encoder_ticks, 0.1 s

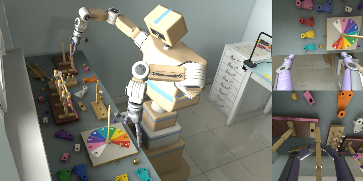R joints 137 66 -129 78 -74 14 10, 454 -552 180, 34 2 -94, -1 100 2, 5, tips 0 -10 145, 0 12 146. L joints 149 36 -138 92 -81 42 -140, 401 377 259, 0 0 -100, 0 -100 0, 126, tips 0 75 146, 0 -74 147. Torso joints 379. Base. Camera 779 1065 1051, -39 -71 -58, -90 42 9
3606,2802,580,2940,1200,2202,2166,5,0,-10,145,0,12,146,3748,2457,473,3092,1130,2522,458,126,0,75,146,0,-74,147,379,0,0,2048

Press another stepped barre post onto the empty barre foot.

3536,2745,568,2797,1258,2249,2103,0,0,22,124,0,-34,110,3749,2458,473,3093,1129,2523,458,126,0,75,146,0,-74,147,379,0,0,2048
